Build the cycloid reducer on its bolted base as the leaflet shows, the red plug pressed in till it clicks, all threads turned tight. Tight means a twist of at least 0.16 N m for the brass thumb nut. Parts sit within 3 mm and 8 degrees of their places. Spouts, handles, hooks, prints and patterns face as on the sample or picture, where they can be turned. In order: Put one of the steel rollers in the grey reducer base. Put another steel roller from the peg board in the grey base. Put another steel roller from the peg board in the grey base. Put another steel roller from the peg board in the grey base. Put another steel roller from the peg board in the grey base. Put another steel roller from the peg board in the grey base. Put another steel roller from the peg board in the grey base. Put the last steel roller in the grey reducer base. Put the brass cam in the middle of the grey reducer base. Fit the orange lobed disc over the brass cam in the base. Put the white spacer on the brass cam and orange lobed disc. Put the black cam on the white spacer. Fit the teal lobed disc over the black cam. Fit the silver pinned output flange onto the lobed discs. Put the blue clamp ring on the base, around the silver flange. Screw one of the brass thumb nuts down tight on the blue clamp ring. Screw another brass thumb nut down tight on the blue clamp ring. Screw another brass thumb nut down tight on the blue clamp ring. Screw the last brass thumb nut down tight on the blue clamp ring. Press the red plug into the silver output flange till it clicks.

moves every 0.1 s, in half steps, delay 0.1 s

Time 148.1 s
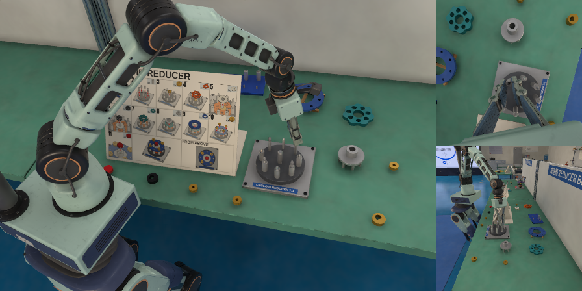C547 R536728467522597504521499402015e463605426

R502516501
R502532501
R502544501
R502544501
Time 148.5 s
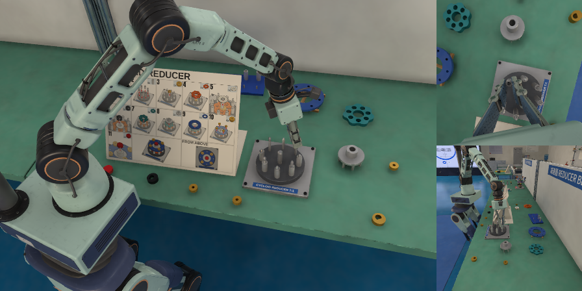C547 R536732467522597504521499402015e464607427

R502536501
R502522501
hold
hold
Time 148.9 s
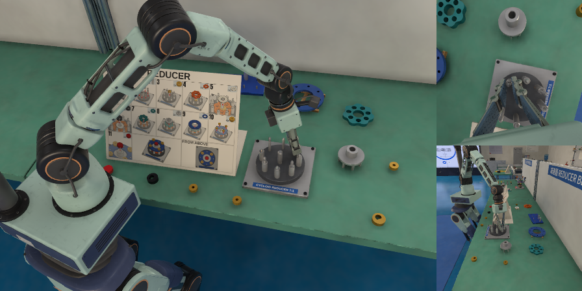C547 R536739467523597504521499402015e467610429

R502502501500500500510
hold
hold
hold
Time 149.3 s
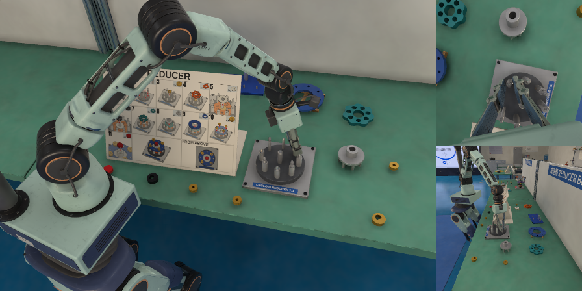C547 R536739468523597504521499402025e467610429

R500496500
R500474500
R500446500
R498424503
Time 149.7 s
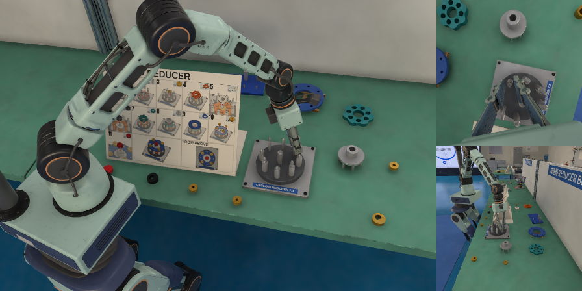C547 R536735468523597504521499402025e466609429

R493416515502498501500
R485430546500490503500
R475446579500482503500
R469456602499478502500
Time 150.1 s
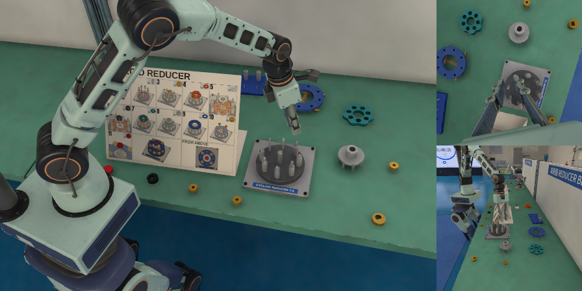C547 R534719474522597506526500403025e460602426

R464460609499478502500e497506530
R463472613500476503500e503514535
R462490615500476503503e505522546
R461510616500476500500e507528553
